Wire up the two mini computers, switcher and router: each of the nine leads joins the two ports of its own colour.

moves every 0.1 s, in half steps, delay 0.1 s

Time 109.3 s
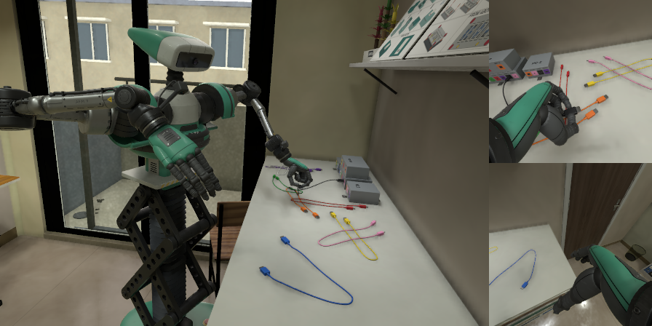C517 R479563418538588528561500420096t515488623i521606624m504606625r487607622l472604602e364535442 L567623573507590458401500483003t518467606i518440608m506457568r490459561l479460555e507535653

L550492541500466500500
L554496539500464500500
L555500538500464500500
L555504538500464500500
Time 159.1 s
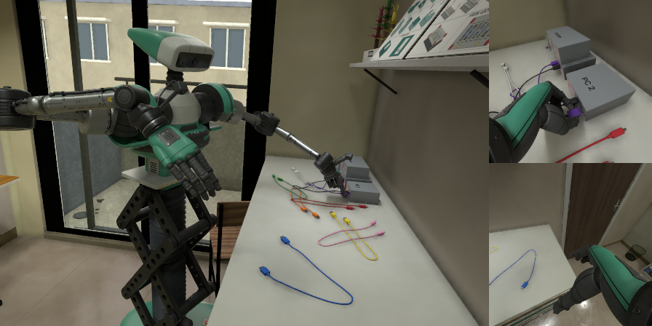C517 R479563418538588528561500420096t515488623i521606624m504606625r487607622l472604602e364535442 L620634594549587489478500402006t516468624i515438625m507456567r490458560l478460555e531567627

Lt502491498i501508498m500500497r500499498l500499498
L501500499t502491497i501509497r500499497
L498498496i501510497m500499498l500499498
L497498497i501509498m500499498
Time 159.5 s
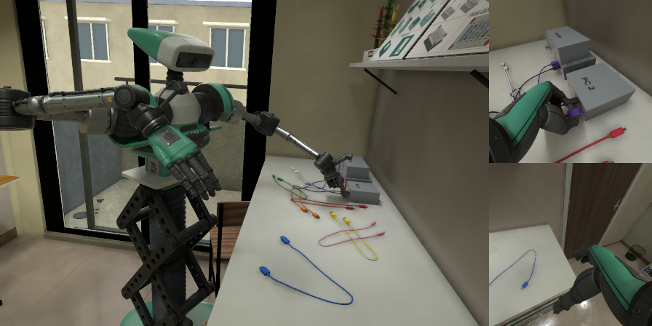C517 R479563418538588528561500420096t515488623i521606624m504606625r487607622l472604602e364535442 L620634594549587489478500402005t516467624i515439625m507456565r490457557l478459552e531567627

L497496503t501492498r499500499
L499496501t500496499i501507498
L501496496t500497499i501505498m500501502r500500501l501500501
Lm500501503r500501502l501501502
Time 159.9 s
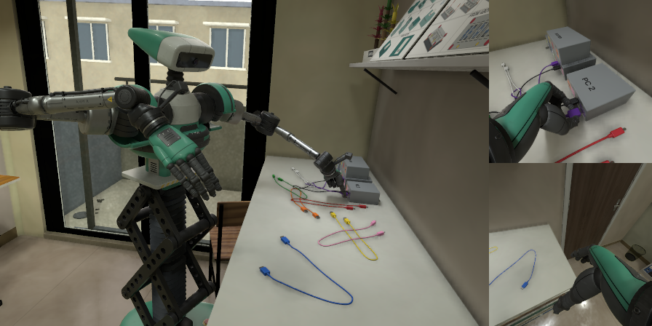C517 R479563418538588528561500420096t515488623i521606624m504606625r487607622l472604602e364535442 L619634594549587489478500402006t517468624i515438625m507455563r490457556l478458551e531567628

L503500503m500501503r500501503l501501502
L504504504503500500500t500495499i501506498
L503506497510500498500t501494499i501508498r500499500
L503506497504500498500t502493498m500499499r500499499l500500499
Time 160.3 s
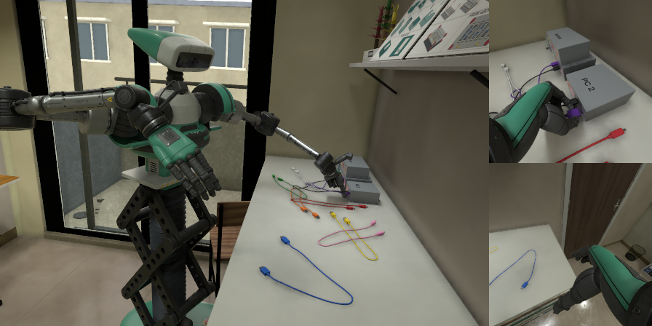C517 R479563418538588528561500420096t515488623i521606624m504606625r487607622l472604602e364535442 L620634594549587490478502402006t515468624i516439625m507456566r490458559l479459553e531567627

L506506505487500502500t502491498i501509498m500499498r500499498l500499498
L506502508485500502500t502490498i502511497r500500498
L504500498497500500500t503489497i502512496m500500498r500500498
L503500494507500498500t503487496
